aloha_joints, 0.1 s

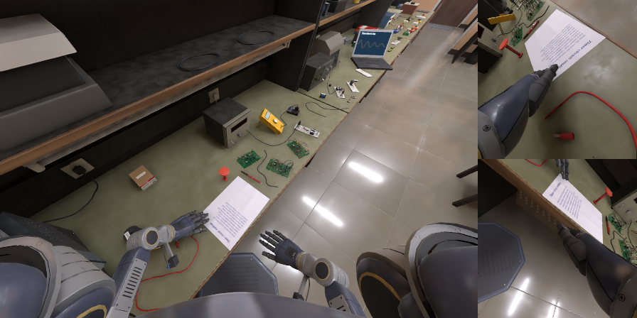R joints -7 -51 10 110 46 -42 -72, 165 -172 768, -5 -5 -100, 71 70 -7, 29, tips 55 104 74, 26 142 99, 5 154 102, -18 145 98, -40 123 85. L joints -27 -35 28 104 44 -54 -58, 261 208 769, -6 7 -100, -70 70 9, 28, tips 56 -104 75, 26 -141 101, 4 -153 102, -17 -142 101, -40 -121 87. Torso joints 669. Camera 105 -2 1522, 60 -2 -80, -3 -100 0
[-0.475, -0.602, 0.481, 1.821, 0.760, -0.934, -1.020, 0.30, 0.056, -0.104, 0.075, 0.026, -0.141, 0.101, 0.004, -0.153, 0.102, -0.017, -0.142, 0.101, -0.040, -0.121, 0.087, -0.128, -0.896, 0.175, 1.922, 0.805, -0.733, -1.259, 0.30, 0.055, 0.104, 0.074, 0.026, 0.142, 0.099, 0.005, 0.154, 0.102, -0.018, 0.145, 0.098, -0.040, 0.123, 0.085, 0.669]

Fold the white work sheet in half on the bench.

[-0.475, -0.610, 0.484, 1.791, 0.786, -0.906, -1.055, 0.30, 0.056, -0.103, 0.075, 0.027, -0.144, 0.097, 0.004, -0.153, 0.102, -0.017, -0.145, 0.097, -0.041, -0.124, 0.084, -0.128, -0.896, 0.175, 1.922, 0.805, -0.733, -1.259, 0.30, 0.055, 0.104, 0.074, 0.026, 0.143, 0.097, 0.005, 0.154, 0.102, -0.018, 0.144, 0.098, -0.040, 0.123, 0.085, 0.669]
